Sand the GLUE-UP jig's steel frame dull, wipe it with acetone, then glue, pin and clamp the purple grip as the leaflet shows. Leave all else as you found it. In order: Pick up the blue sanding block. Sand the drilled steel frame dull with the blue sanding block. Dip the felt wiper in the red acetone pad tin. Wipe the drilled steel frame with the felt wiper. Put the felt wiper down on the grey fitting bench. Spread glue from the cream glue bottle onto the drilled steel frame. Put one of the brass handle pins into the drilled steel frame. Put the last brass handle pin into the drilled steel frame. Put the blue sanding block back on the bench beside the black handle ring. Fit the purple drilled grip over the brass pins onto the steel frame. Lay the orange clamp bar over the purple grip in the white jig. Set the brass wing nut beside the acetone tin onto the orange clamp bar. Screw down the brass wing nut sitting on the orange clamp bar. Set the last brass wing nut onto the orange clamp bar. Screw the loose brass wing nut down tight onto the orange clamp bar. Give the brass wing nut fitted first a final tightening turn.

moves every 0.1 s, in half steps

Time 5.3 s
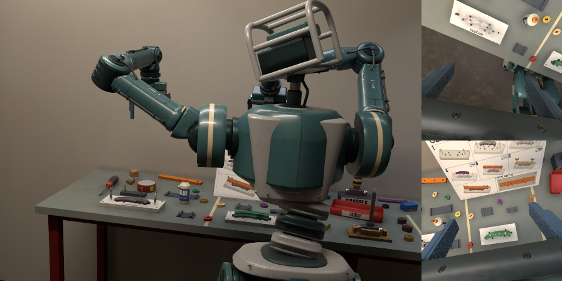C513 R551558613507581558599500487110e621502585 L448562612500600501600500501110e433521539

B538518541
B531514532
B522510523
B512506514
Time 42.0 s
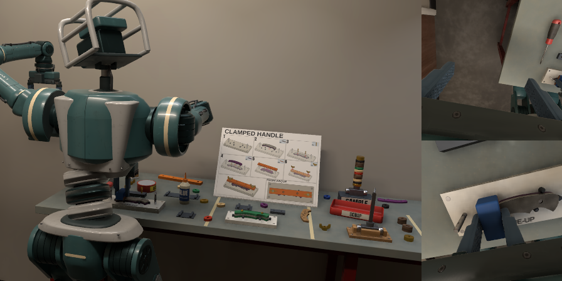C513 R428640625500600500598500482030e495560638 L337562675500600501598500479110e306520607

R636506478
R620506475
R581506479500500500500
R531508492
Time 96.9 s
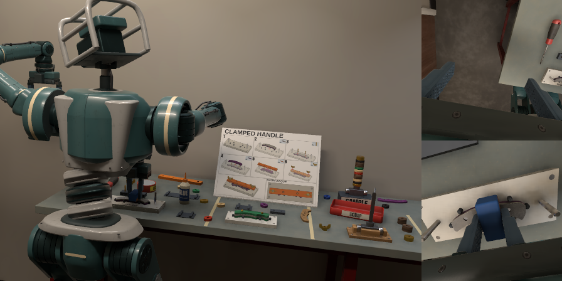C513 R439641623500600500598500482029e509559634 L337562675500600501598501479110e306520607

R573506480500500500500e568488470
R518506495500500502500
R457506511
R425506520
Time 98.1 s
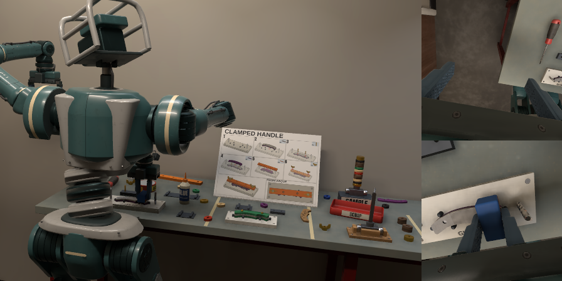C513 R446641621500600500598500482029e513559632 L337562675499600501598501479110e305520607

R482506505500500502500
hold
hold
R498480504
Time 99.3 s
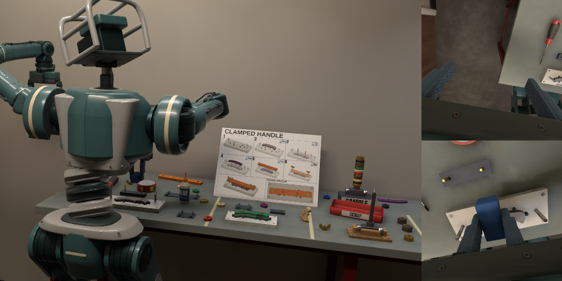C513 R437627636500600500598500479029e509552634 L337562675499600501598501479110e305520607

hold
hold
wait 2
L496500500502500498500
L492502500504502494500
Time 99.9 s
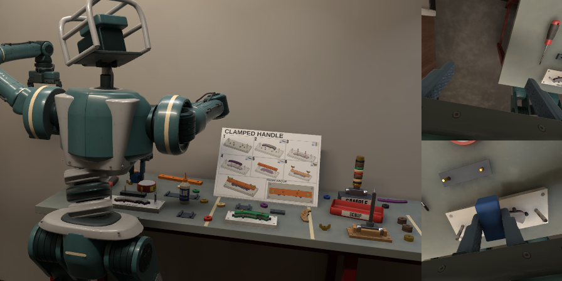C513 R437627636500600500598500479029e509552634 L337562675500600501598500479110e305520607

L488502499506504492500
L484502499509506490500
L486504499511506489500
L488508501513508487500
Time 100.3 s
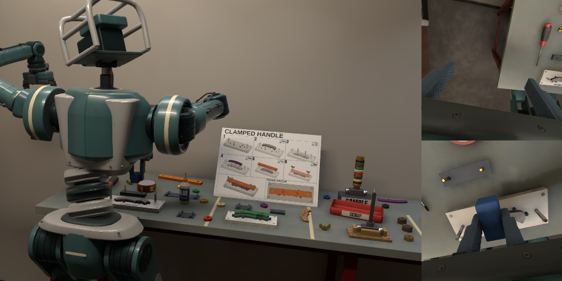C513 R437627636500600500598500479029e509552634 L333563675509599509596493474110e300528604

L490512505515510487500
L495514510515512485500
L505518514515516483500e484572505
L513526519515516483500e489582515
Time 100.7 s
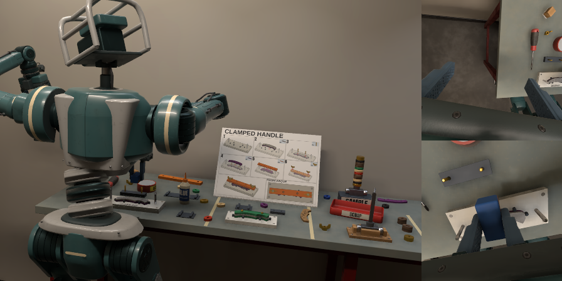C513 R437627636500600500598500479029e509552634 L333566677523596519592485463110e295544603

L523536525513516483500
L534548534507516482500e505590542
L550564539501514486500e519584553
L566578542495514490500e530580564
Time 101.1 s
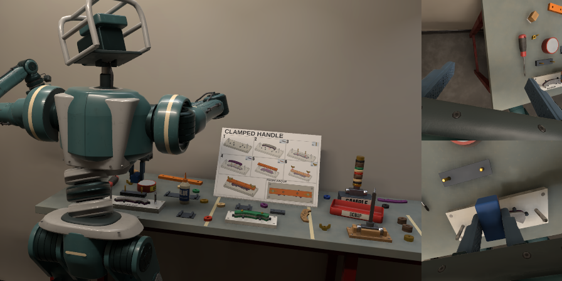C513 R437627636500600500598500479029e509551634 L342579685536591519584476452110e296564612

L580588539488514495500e542572573
L590586533486514501500e550560573
L599582528486516505500e556546573
L603574522487518509500e560534572
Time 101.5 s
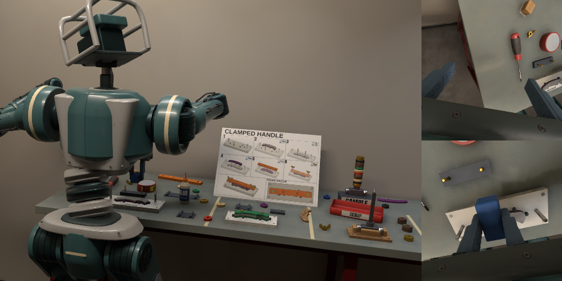C513 R437627636500600500598500479029e509552634 L362598692536593503579471445110e307578629

L603564514491518513500e564524568
L602554510495520516500e566516564
L596544506497520518500e567506560
L590534503501520520500e565498554
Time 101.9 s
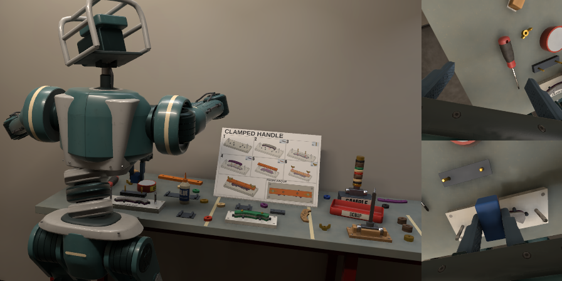C513 R437627636500600500598500479029e509552634 L384610694523597494573479435110e322582644

L580526501503520520500e563492548
L568518500505518520500e558490540
L558514499507514518500e552488533
L548510499507512516500e541488524
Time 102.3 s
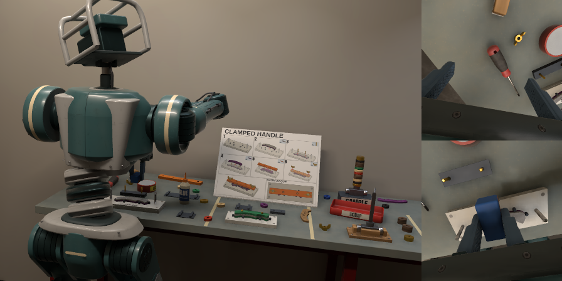C513 R437627636500600500598500479029e509551634 L398613695509599496567491426110e336579653

L538508500507510512500e535488520
L528504500505508510500e525490514
L518502501504506506500
L510502501502504504500
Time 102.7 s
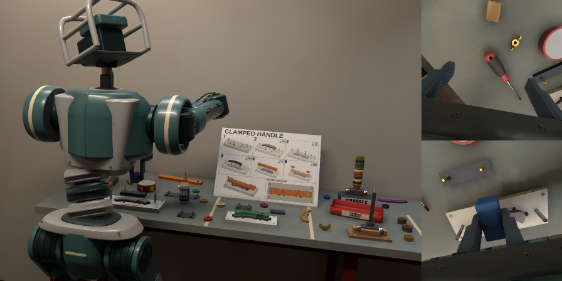C513 R437627636500600500598500479029e509552634 L405615695500600499562499421110e342577657

hold
hold
L521520519502500498460
L544542541502500498460
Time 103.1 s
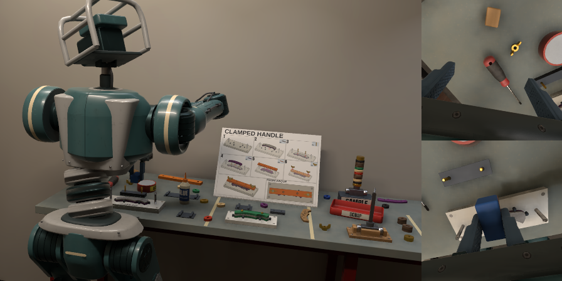C513 R437627636500600500598500479029e509552634 L408618698500600500562500421105e345578657

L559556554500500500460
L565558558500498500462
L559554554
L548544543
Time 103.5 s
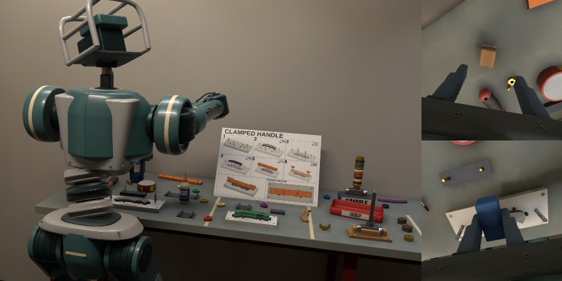C513 R437627636500600500598500479029e509552634 L421630709500600499562499422069e363580660

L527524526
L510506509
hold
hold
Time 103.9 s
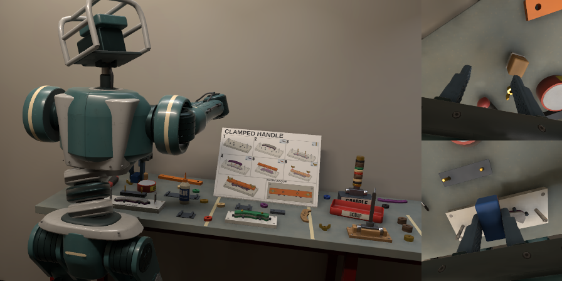C513 R437627636500600500598500479029e509552634 L423632711500600500562500422063e368580661

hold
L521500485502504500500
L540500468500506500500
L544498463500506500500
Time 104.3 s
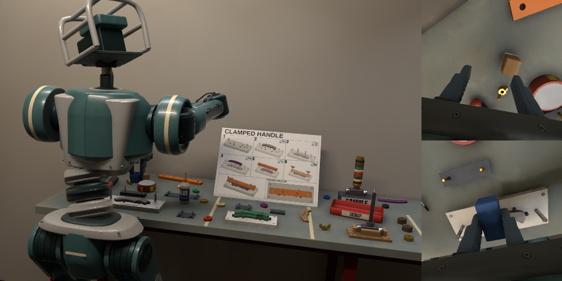C513 R437627636500600500598500479029e509552634 L427632708500600500560500420063e370581660

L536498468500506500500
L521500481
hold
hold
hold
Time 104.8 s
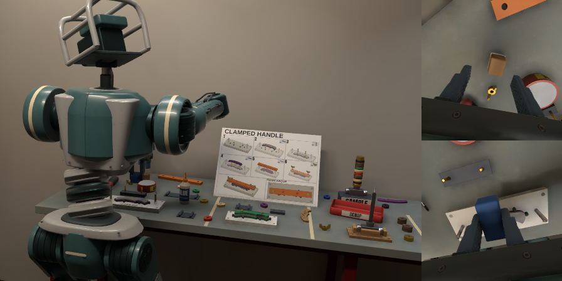C513 R437627636500600500598500479029e509552634 L432632704500600500558500419063e372582660

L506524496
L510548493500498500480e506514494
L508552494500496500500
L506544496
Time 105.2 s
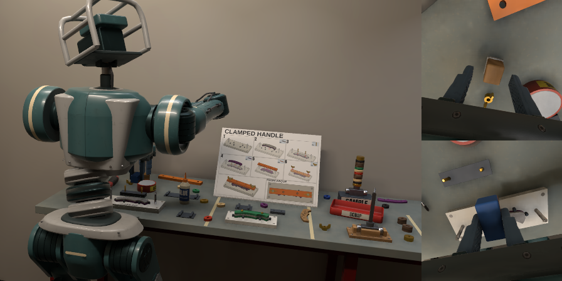C513 R437627636500600500598500479029e509551634 L434640703500600500559500420052e373585659

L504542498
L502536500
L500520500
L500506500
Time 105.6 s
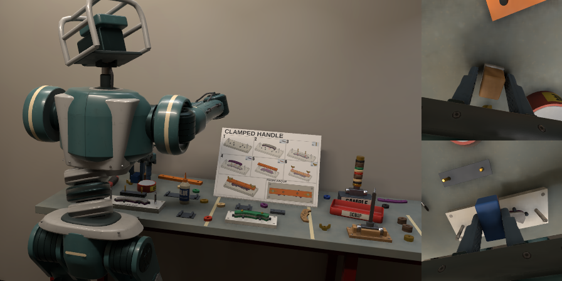C513 R437627636500600500598500479029e509552634 L434647703500600500560500420043e374588658

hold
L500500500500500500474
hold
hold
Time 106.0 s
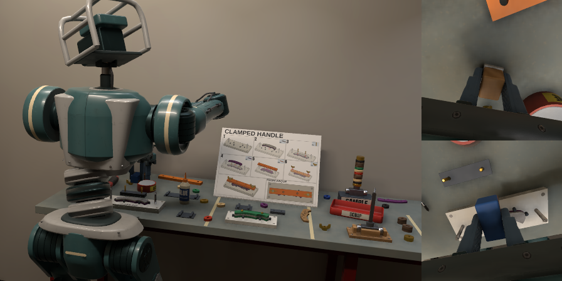C513 R437627636500600500598500479029e509552634 L434647703500600500560500420030e374588658

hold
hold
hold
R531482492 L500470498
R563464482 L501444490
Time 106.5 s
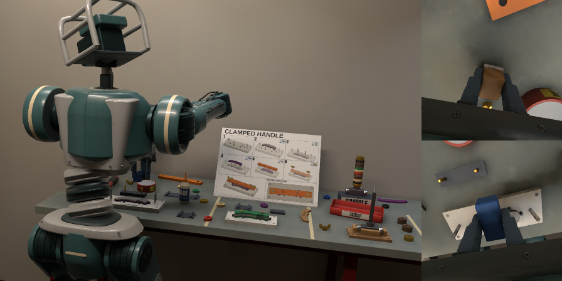C513 R439626635500600500598500479029e512550632 L434645702500600500560500420029e374587658

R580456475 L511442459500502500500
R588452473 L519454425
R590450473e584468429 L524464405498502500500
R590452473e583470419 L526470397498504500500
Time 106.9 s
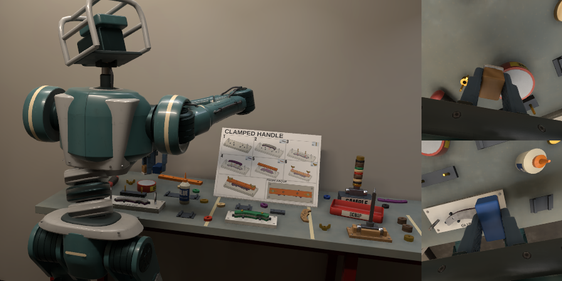C513 R461614629499600500598501479029e532544619 L439633686501600501558500419029e370586659

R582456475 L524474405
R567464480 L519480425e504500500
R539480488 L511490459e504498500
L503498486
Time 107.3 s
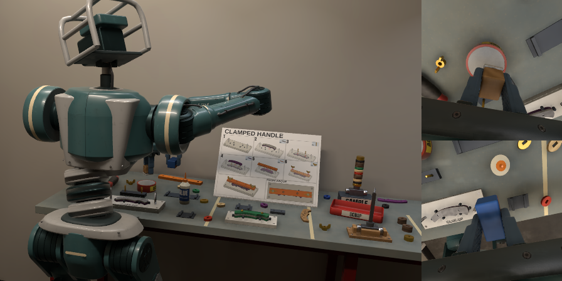C513 R472607625499600500598501479029e544541604 L442629673500600501557501418029e370587658

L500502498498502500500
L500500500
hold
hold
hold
